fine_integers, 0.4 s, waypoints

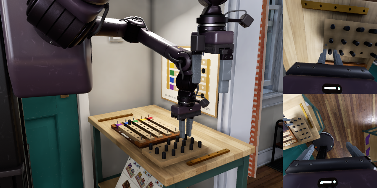R 400 -194 1131, 0 0 -100, 0 -100 0, 110. L 499 115 863, 0 0 -100, -97 -25 0, 23. Base. Camera 69 -727 1252, 28 93 -24, 96 -29 -1
39958,-19367,113062,-31408,4,27,11000,49895,11464,86326,-24840,19201,2,2261,0,0,0

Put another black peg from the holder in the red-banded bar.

39937,-19385,113065,-31412,4,11,11000,49837,11552,85750,-24839,19196,-18,2261,0,2,4
